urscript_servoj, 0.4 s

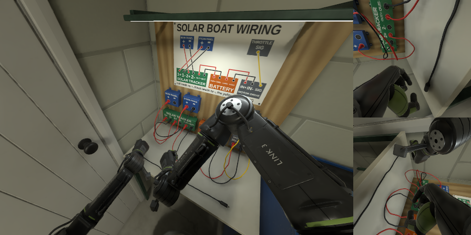R joints 97 -5 -130 117 34 -96 79, 414 -16 122, 50 -59 -64, 76 65 0, 10, tips 18 29 107, 18 65 108, 7 44 74, -10 41 66, -22 39 59. L joints 15 22 -33 104 -17 -63 -12, 539 218 51, 45 63 -63, -81 59 1, 11, tips 17 -29 107, 17 -65 108, 6 -43 74, -10 -40 66, -21 -39 60. Torso joints 463. Base. Head -2 39. Camera 109 -2 643, 77 -3 -63, -3 -100 0
servoj([1.6893, -0.0945, -2.2656, 2.0402, 0.6009, -1.6827, 1.3864]) # right
rq_move(228) # right
set_thumb([0.018, 0.029, 0.107]) # right
set_index([0.018, 0.065, 0.108]) # right
set_middle([0.007, 0.044, 0.074]) # right
set_ring([-0.010, 0.041, 0.066]) # right
set_little([-0.022, 0.039, 0.059]) # right
servoj([0.2572, 0.3880, -0.5747, 1.8159, -0.3030, -1.0917, -0.2092]) # left
rq_move(227) # left
set_thumb([0.017, -0.029, 0.107]) # left
set_index([0.017, -0.065, 0.108]) # left
set_middle([0.006, -0.043, 0.074]) # left
set_ring([-0.010, -0.040, 0.066]) # left
set_little([-0.021, -0.039, 0.060]) # left
set_torso([0.463])
set_base([0.000, 0.000, 0.0000])
set_head([-0.0336, 0.6818])

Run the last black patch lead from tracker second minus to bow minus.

servoj([1.4862, -0.0121, -2.1769, 2.0417, 0.6446, -1.9899, 1.4672]) # right
rq_move(227) # right
set_index([0.017, 0.065, 0.108]) # right
set_ring([-0.010, 0.041, 0.065]) # right
set_little([-0.021, 0.039, 0.059]) # right
servoj([0.2564, 0.3893, -0.5740, 1.8168, -0.3029, -1.0913, -0.2090]) # left
rq_move(226) # left
set_middle([0.006, -0.043, 0.075]) # left
set_ring([-0.010, -0.040, 0.067]) # left
set_head([-0.0325, 0.6807])
